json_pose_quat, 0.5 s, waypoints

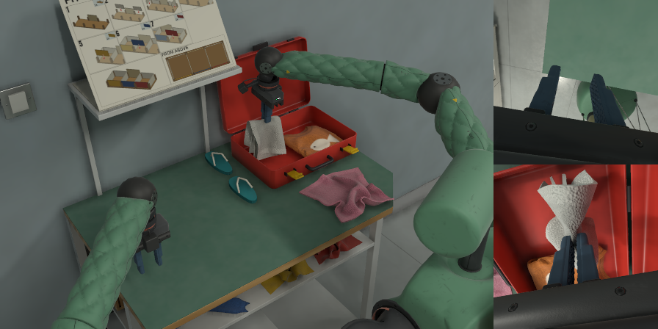R 974 -163 963, 10 0 -100, 100 1 10, 6. L 616 434 941, -1 0 -100, 1 -100 0, 36. Camera -408 791 1978, 69 -43 -58, -55 -83 -3
{"right": {"position": [0.974, -0.163, 0.963], "rotation": [0.034, 0.703, 0.710, 0.033], "gripper": 0.006}, "left": {"position": [0.616, 0.434, 0.941], "rotation": [0.002, 1.000, 0.003, -0.003], "gripper": 0.036}}

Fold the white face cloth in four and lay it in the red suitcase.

{"right": {"position": [1.033, -0.163, 0.951], "rotation": [0.137, 0.691, 0.696, 0.138], "gripper": 0.004}}
